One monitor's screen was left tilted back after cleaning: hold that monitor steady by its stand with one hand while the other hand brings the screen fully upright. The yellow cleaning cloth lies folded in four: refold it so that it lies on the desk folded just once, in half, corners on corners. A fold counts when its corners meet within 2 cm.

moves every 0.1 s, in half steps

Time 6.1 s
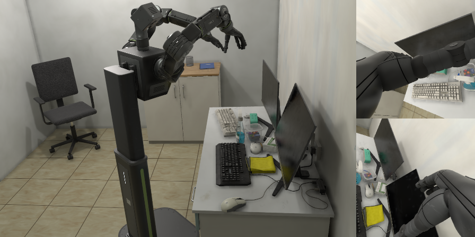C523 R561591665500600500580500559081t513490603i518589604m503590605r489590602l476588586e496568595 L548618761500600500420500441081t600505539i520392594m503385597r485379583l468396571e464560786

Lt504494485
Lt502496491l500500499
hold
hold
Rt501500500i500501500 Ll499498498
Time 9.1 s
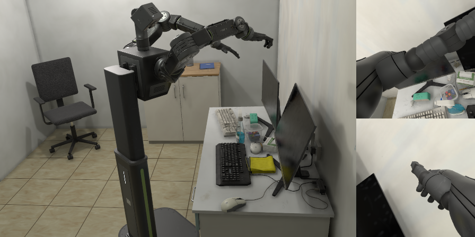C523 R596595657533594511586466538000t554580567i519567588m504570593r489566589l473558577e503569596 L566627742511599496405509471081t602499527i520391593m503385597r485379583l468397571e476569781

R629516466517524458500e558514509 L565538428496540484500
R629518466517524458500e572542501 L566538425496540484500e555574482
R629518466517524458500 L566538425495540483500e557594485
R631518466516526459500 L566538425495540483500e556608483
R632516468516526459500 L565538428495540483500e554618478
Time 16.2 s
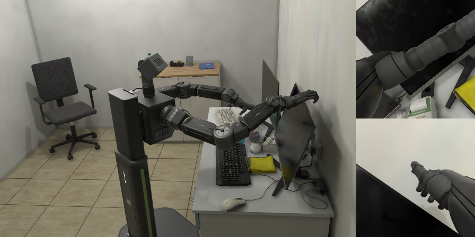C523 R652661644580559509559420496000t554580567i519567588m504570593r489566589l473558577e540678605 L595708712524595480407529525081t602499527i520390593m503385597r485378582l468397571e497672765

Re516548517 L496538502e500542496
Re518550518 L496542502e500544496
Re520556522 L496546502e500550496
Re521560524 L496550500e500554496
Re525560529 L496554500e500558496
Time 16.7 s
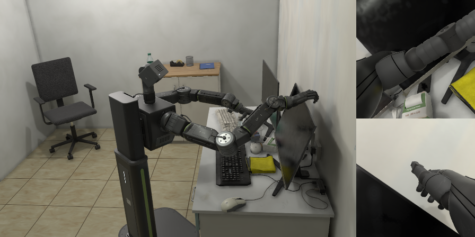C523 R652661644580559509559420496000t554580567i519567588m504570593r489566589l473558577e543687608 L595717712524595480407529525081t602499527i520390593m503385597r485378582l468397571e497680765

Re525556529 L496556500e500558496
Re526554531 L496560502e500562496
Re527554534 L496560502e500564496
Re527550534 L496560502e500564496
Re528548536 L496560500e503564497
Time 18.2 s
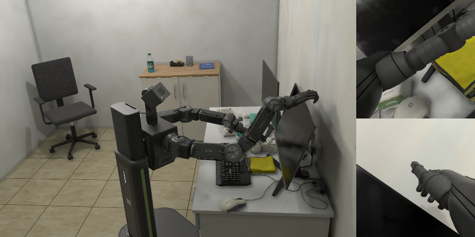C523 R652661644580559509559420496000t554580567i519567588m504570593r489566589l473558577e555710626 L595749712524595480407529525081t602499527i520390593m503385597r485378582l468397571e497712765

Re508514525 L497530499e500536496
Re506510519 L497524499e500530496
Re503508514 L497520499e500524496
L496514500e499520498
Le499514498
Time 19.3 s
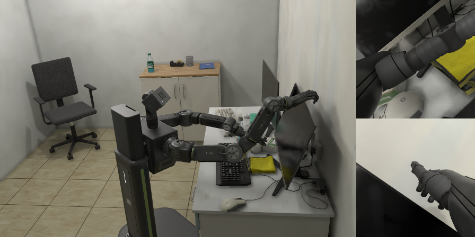C523 R652662644581559509559419496000t554580567i519567588m504570593r489566589l473558577e556712630 L595755712524595480407529525081t602499527i520390593m503385597r485378582l468397571e497720764

R492522501 L516552491
R492522501 L516554491
R492520501502500499500 L514548492
R493516503 L510538494501500497500
R494512502 L507526495
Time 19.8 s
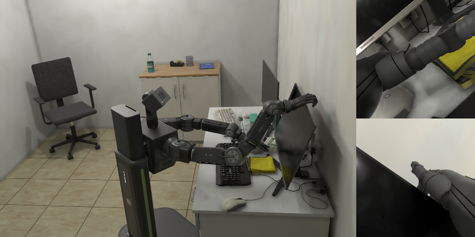C523 R651666644581558509559419496000t554580567i519567588m504570593r489566589l473558577e555716626 L599764711524595480408529525081t602499527i520390593m503385597r485378582l468397571e499726757

L502516499
hold
hold
hold
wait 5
L496502500
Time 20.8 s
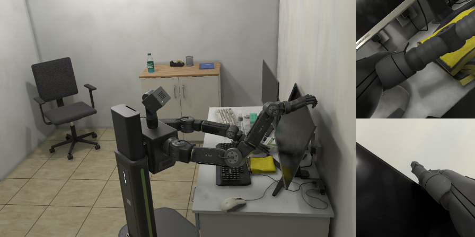C523 R651667644581558509559419496000t554580567i519567588m504570593r489566589l473558577e555717626 L599767710525595480408529525081t602499527i520390593m503385597r485378582l468397571e499727756

L496506500
L496510500
L496512502
L496514502
L496514500501500502500
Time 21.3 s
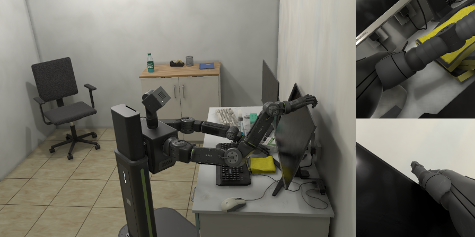C523 R651667644581558509559419496000t554580567i519567588m504570593r489566589l473558577e555717626 L599769710525595480408529525081t602499527i520390593m503385597r485378582l468397571e499728756

L496514500
L496514500
L496516500m501504502
L498498501500500500500m501507504
L498494501m501511507
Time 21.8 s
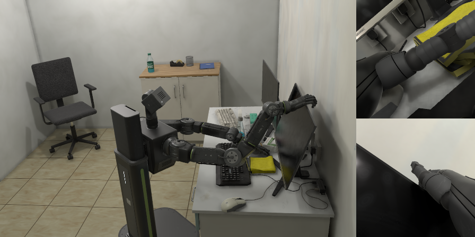C523 R651667644581558509559419496000t554580567i519567588m504570593r489566589l473558577e555717626 L599771710525595480408530525081t602499527i520390593m504382594r485378582l468397571e499730755

Lm501515509
Lm500514509
L494500500m500514508
Lm499512508
L494504500502500504500m499511507
Lm500510506
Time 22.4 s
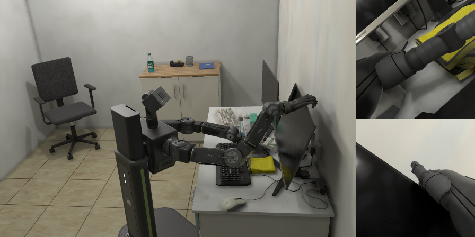C523 R651667644581558509559419496000t554580567i519567588m504570593r489566589l473558577e555717626 L600769710526595480408530525081t602499527i520390593m503386598r485378582l468397571e499729755

Lm500510505
Lm500507503
Lm501505502
Lm501505502
hold
Lm501506503
Lm501507505
R496500502 Lm500508506
R494506500 L496504500m500509507
R490514502 L496506502
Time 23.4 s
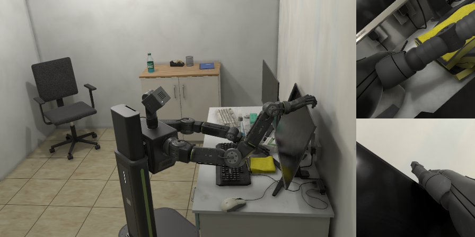C523 R651667644581558509559419496000t554580567i519567588m504570593r489566589l473558577e555717625 L600770710525595480408530525081t602499527i520390593m504385597r485378582l468397571e499729755

R487522501 Lm500510507
R484526502
R477520503 Lm500512506
R470510506 L494508500m500509505
R466502506t499500501 Lm499507503
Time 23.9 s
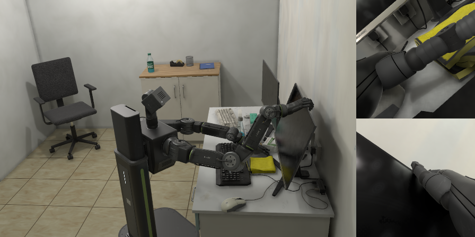C523 R647671645581558509559419496000t554580566i519567588m504570593r489566589l473559577e552720621 L600770710526595480408530525081t602499527i520390593m504384597r485378582l468397571e499729755

R464498506t500500501l501499500 Lm499507503
R462494507
R458492509500500500500t501500500l501497499 Lm499510505
R458492509l501496499 L494504500m499511507
R458492509 Lm499512508
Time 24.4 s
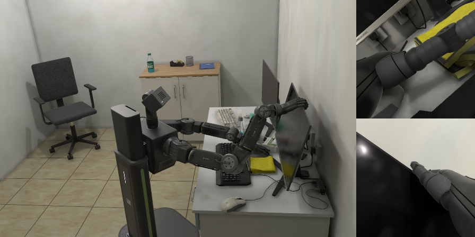C523 R640670645580559510560420497000t554580567i519567588m504570593r489566589l474559576e550720617 L600770710526595480408530525081t602499527i520390593m503384595r485378582l468397571e499730755

R458492509l500496500 L494506500m499509507
R458492509 Lm499508507
R458494509 Lm499509507
R458496509 Lm500511508
R457496507l501498499 Lm500514508
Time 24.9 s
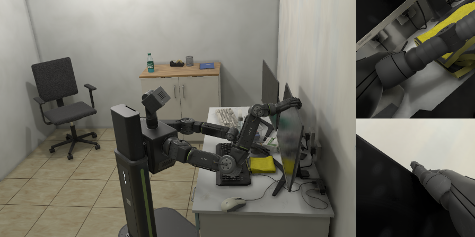C523 R633670647580559510560420497000t554580567i519567588m504570593r489566589l473557577e547720612 L600770710527594480408531525081t602499527i520390593m503383597r485378582l468397571e499730755

R459498506
R464498506l501499499 Lm500511506
R470498506 L494508500m499510505
R474496506
R480496504 L494506500m499511505
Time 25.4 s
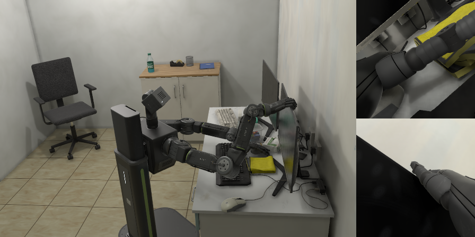C523 R628670648580559510560420496000t554580567i519567588m504570593r489566589l474557576e544719608 L600770710527594480408531525081t602499527i520390593m504384596r485378582l468397571e499730755

Lm499513507
Lm499514508
Rl500499499
Lm499511508
Lm499510508
hold
R496490500 L494504500m499512508
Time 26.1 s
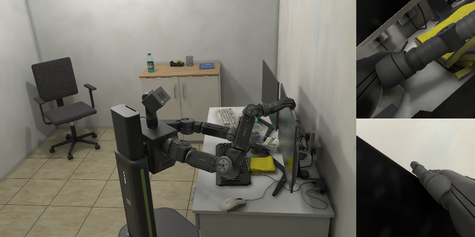C523 R627670648580559510560420497000t554580567i519567588m504570593r489566589l473558577e543719608 L600770710527594480408531525081t602499527i520390593m503384597r485378582l468397571e499730755

R504476498 L490492502m499514508
R506460500 L486476502m499512506
R490444502 L478458505m500509504
R464438508l500501500 L470444506m500506502
R434446512l500501501 L458440509m501498498
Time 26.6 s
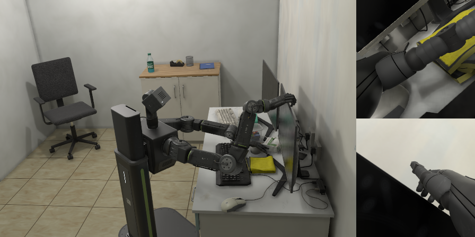C523 R626663648580559509560420496000t554580567i519567588m504570593r489566589l474557576e548719614 L598765711525595481408529525081t602499527i520390593m503393602r485378582l468397571e498727759

R415460515e492482490 L449444508m501494496
R417474515e479480474 L447458507m500494497
R427484511e478482472 L451468507m500496498
R443488508e479484476 L461478505m500498499
R457492507 L470484506
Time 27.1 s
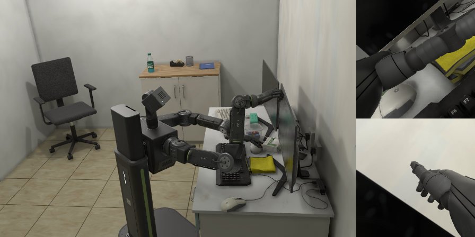C523 R612658650581558509559419496000t554580567i519567588m504570593r489566589l474557577e546715611 L589757712525595481408529525081t602499527i520390593m503386597r485378582l468397571e495721770

Lm500499500
hold
hold
hold
hold
Le501492497
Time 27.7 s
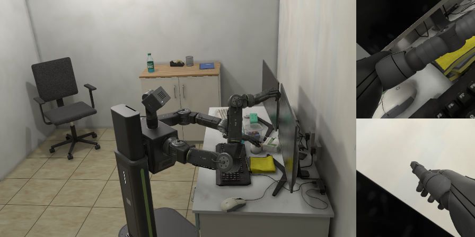C523 R609657650580559509559419496000t554580567i519567588m504570593r489566589l474557577e545714610 L587756712524595481407529525081t602499527i520390593m503385597r485378582l468397571e494720772

L497494499
Re491494489 L497490499e501486497
R496500502e487490484 L497484499e502488499
Re480484478 L496480502e501482497
Re476478473 L496474502e501476497
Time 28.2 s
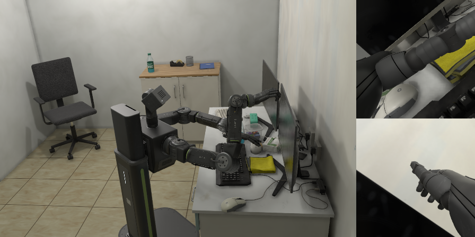C523 R609657651581559509559419496000t554580567i519567588m504570593r489566589l474557577e543713608 L587754712524595481408529525081t602499527i520390593m503385597r485378582l468397571e495718772

Re469472467 L496468502e501470497
Re463466463 L497464499e501466497
Re457458459 L497460499e501462497
Re453450459 L497456499e501458497
Re448442459 L498452501e501454497
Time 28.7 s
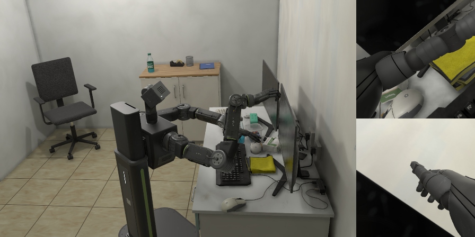C523 R609657651581558509559419496000t554580567i519567588m504570593r489566589l474557577e536706601 L587747712524595481407529525081t602499527i520390593m503385597r485378582l468397571e495711772

Re445436460 L496448502e501450497
Re448436463 L496444502e501450497
Re452436468 L496442502e501448497
Re454432471 L498438501e501444497
Re452428472 L498438501e503440497
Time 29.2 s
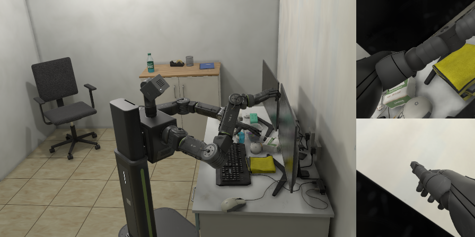C523 R609657651581558509559419496000t554580567i519567588m504570593r489566589l474557577e527693594 L587737712524595481407529525081t602499527i520390593m503385597r485378582l468397571e494701773

Re456428477 L497436499e501440497
Re465434482 L497438499e501444497
Re468436485 L496436500e501442497
Re473442487 L498440501e501446497
Re477444490 L496444502e502446499
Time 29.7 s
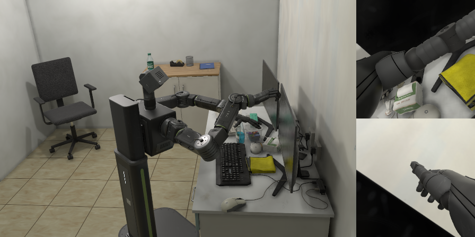C523 R609658651581558509559419496000t554580567i519567588m504570593r489566589l474557577e519680590 L587725712524595481407529525081t602499527i520390593m503385597r485378582l468397571e494689772

Re481448491 L498448501e501452497
Re482444492 L496446500e501448497
Re484444493 L497444499e501448497
Re484442493 L496442500e501446497
Re487446495 L498444501e501446497
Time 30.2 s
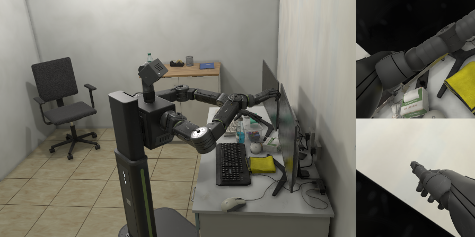C523 R609657651581558509559419496000t554580567i519567588m504570593r489566589l474557577e515669589 L587714712524595481407529525081t602499527i520390593m503385597r485378582l468397571e494679772

Re490448496 L496446502e501448497
Re492450497 L498450501e501450497
Re494452496 L496454500e501452497
R496496500e495452498 L496458500e501456497
Re497458499 L496462500e501462497
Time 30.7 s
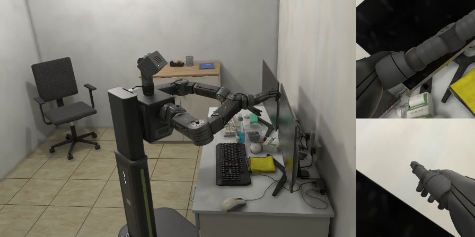C523 R609658651581558509559419496000t554580567i519567588m504570593r489566589l474557577e513659588 L587705712524595481407529525081t602499527i520390593m503385597r485378582l468397571e494669772

Re497464499 L498468501e503470497
Re500474500 L498472501e501474497
L498478501e501480497
L496482502e502484499
hold
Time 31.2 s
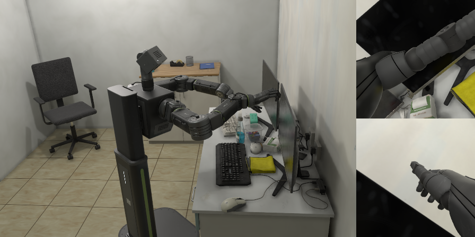C523 R609658651580559509559419496000t554580567i519567588m504570593r489566589l474557577e513654588 L587700712524595481407529525081t602499527i520390593m503385597r485378582l468397571e495664772

hold
hold
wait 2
Rt506492505i500502505m500501501
Rt510469520i499509513m500505505r500502503l500502502
Rt496443533i499517515m500512509r500511510l501509509
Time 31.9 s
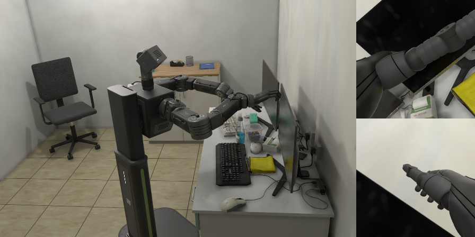C523 R609657651580559509559419496000t563562580i519575599m504574597r489568591l474559578e513653588 L587700712524595481407529525081t602499527i520390593m503385597r485378582l468397571e494663773

Rt464427531i499517509m500516509r501518512l502522511
Rt452440517m500510505r501516508l502526505
Rt465463503i499504500m500506503r501512503l502518500
Rt483483497m500503501l502506499
Rt494493498
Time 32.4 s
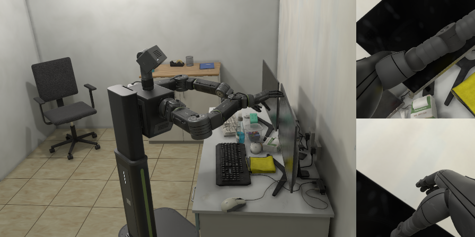C523 R609657651580559509559419496081t516491604i518590604m504589605r490590602l476586587e513653588 L587700712524595481407529525081t602499527i520390593m503385597r485378582l468397571e494663773

Rt495497499l501501499
Rt497507501i500497501m500497500r500497500l500500501
R491502504502506506500t498513501i500492501m500491500r500491500l500496502 L490496506
R483508507504512516500t500515501i500489501m500488500r500488500l500492504 L485496515
R472514511504518526500t500512500i500488500m500488500r500488500l500491504 L476494525
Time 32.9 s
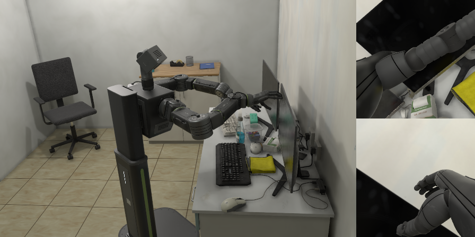C523 R608658651578562507562422493063t513503605i517579605m504579605r490579602l477579590e514653588 L586699713524595481408529525081t602499527i520390593m503385597r485378582l468397571e494663774

R465520514506522534500t500512500i500489500m500488500r500488500l500490502 L471494534
R460524514507526538500t500507500i500488500m500488500r500488500l500489501 L466492538
R460528512508526540500t500508500i500498500m500499500r500495500l500496500 L464492539
R462526507507526538500t501521496i500493499m500497499r500497500l500498499e529468518 L467492535
R466522507506522534500t500501500i500496500m500496500r500498500l500502499e515428522 L471494529
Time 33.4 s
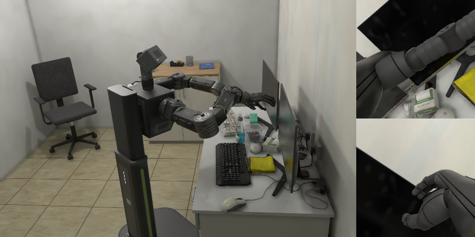C523 R601664652561579499577440478032t513523603i517566605m504568605r490567602l477568592e520653591 L580698720525595481408529525081t602499527i520390593m503385597r485378582l468397571e490663782

R471518510503518529500t501512497i500490499m500493499l500498499e504398526 L474494526
R471518514503518529500t499491501i500499500m500497500r500498500e502384536 L474494526
R467520516505520533500e504386546 L470492532
R464524517507524538500e504388552 L467492535
R462526518509526542500e507398558 L465492540
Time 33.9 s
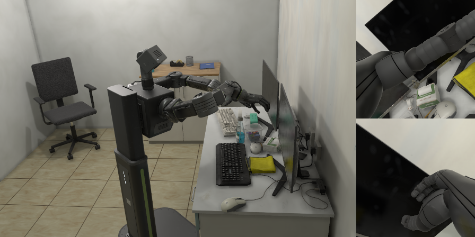C523 R595669654541591494584459464036t512515604i517564605m504564605r490565602l477566591e520632597 L575697726524595481408529525081t602499527i520390593m503385597r485378582l468397571e485662789

R459530517509528542500e509412559 L465492540
R461530516509528542500i500501500e511426558 L464492539
R463536515510530539500e513438557 L464492539
R469542513512532539500e517446558 L464492539
R475554513516536533500e521452561 L464492539
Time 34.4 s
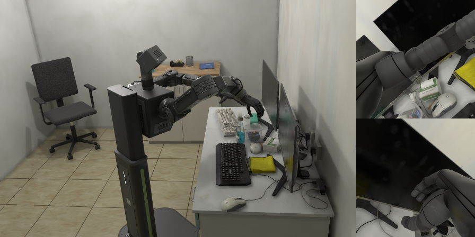C523 R587677657514599495583485445037t512515604i517565605m504564605r490565602l477566591e522618608 L568696734525595481408529525081t602499527i520390593m503385597r485378582l468397571e479661796

R483564511517538525500e527456567 L462492539
R491574510519542520500e532462571 L462494539
R497580508519544516500e542482560 L462494539
R500584506520546511500e551506546 L464494539
R503586507519546509500e558526530 L464492539
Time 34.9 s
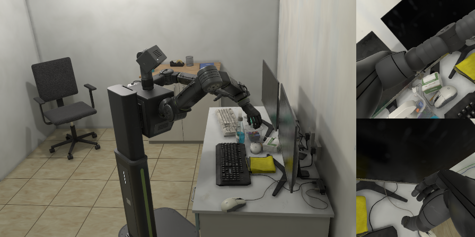C523 R586692659501600505564503423037t512515604i517565605m504564605r490565602l477566591e528612620 L562695741525595481408529525081t602499527i520390593m503385597r485378582l468397571e472661803

R502586506519546509500e557526533 L464492539
R503588507519546509500e554522541 L464492539
R503586507521546509500e550526538 L465494540
R503586507521546509500 L463494541
R503586507521546509500 L463494541e457492526
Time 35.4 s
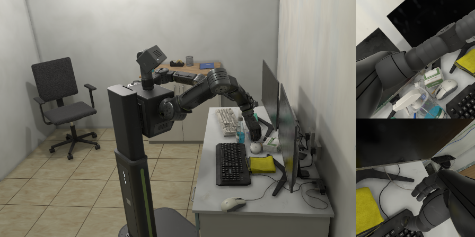C523 R587709661498598519537518409037t512515604i517565605m504564605r490565602l477566591e538617627 L555694749525595481408529525081t602499527i520390593m503385597r485378582l468397571e464660809

R502588506519546509500 L464492539e460490523
R502588506519546509500 L464492539
R500588506519546509500 L464492539
R502598510518542508500 L464492539
R503614514516536507500 L464492539
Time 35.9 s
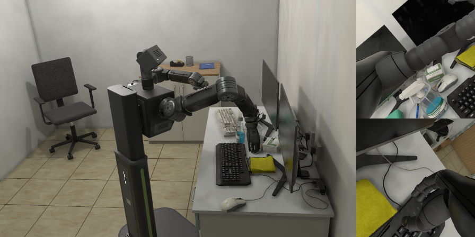C523 R588728663499595532506531405037t512515604i517565605m504564605r490565602l477566591e547628629 L548692757525595481408529525081t602499527i520390593m503385597r485378582l468397571e455659813

R503618514512526504500 L465494536
R503610514 L470494532
R503590512 L476496525
R502568510502502499500 L480496519
R501544508
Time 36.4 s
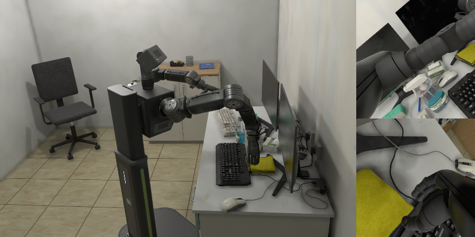C523 R589747666501594535497535406037t512515604i517565605m504564605r490565602l477566591e555641636 L544692762524595481408529525081t602499527i520390593m503385597r485378582l468397571e448659816

R500524504 L490498508
hold
hold
hold
hold
R497508499
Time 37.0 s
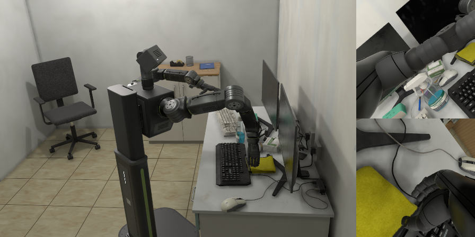C523 R589749666501593536497536407037t512515604i517565605m504564605r490565602l477566591e557643637 L543692763524595481408529525081t602499527i520390593m503385597r485378582l468397571e447659817

R499520498
R499536498
R501546497500498500500
R501546497
R499540498
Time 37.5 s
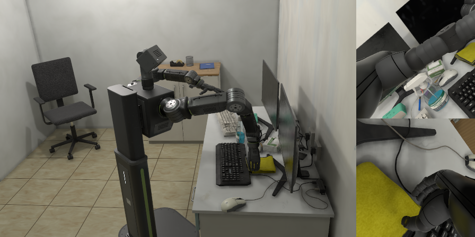C523 R590757666500594535498535406037t512515604i517565605m504564605r490565602l477566591e558647640 L543692763524595481408529525081t602499527i520390593m503385597r485378582l468397571e447659817

R499530498e510514530
R498522496e509500544
R499512498e508496540
Re505496528
hold
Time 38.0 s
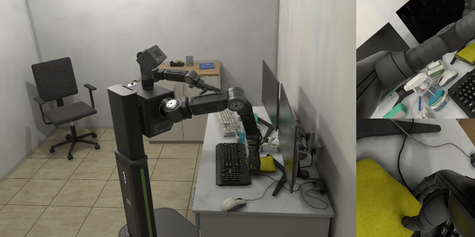C523 R590761666500593536498536407037t512515604i517565605m504564605r490565602l477566591e560648646 L543692763524595481408529525081t602499527i520390593m503385597r485378582l468397571e447659817

hold
hold
hold
Rt501502500i500498500m500498500r500497500l500496500
Rt501505500i500496500m500496500r500495500l500494500
Rr500495500l500494500
